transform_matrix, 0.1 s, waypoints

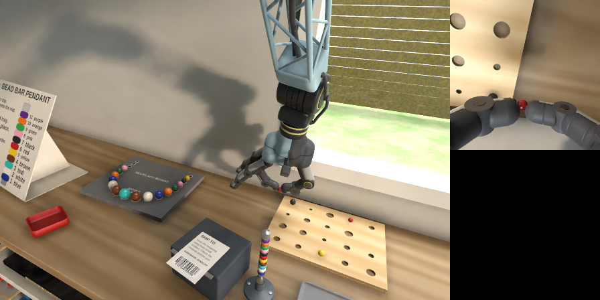R 869 -137 79, 16 11 -98, -20 98 8, 4, tips 0 -17 158, 30 110 167, 0 10 160, -30 111 167. Camera 277 -290 480, 79 42 -44, 48 -88 3
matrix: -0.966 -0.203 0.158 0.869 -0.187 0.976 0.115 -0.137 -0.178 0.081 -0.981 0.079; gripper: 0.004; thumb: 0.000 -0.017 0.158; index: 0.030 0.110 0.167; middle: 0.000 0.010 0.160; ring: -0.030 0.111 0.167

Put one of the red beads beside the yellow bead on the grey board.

matrix: -0.969 -0.201 0.147 0.859 -0.185 0.976 0.114 -0.040 -0.166 0.084 -0.983 0.090; gripper: 0.000; thumb: 0.000 -0.016 0.156; middle: 0.000 0.009 0.158; ring: -0.030 0.111 0.168
